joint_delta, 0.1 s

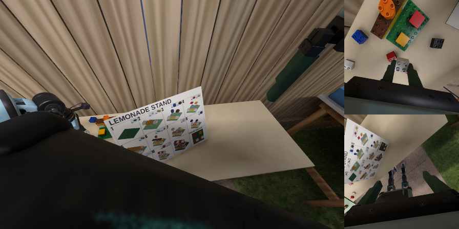R joints 128 33 -64 113 -58 116 -89, 337 -142 1252, 0 0 -100, 0 -100 0, 110. L joints 89 105 -99 120 -100 64 -17, 257 531 869, 0 0 -100, -56 -83 0, 31. Torso joints 465. Base. Head 20 52. Camera 146 26 1377, 58 21 -79, 34 -94 0

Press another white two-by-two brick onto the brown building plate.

L507437541426533537402469 B500500500
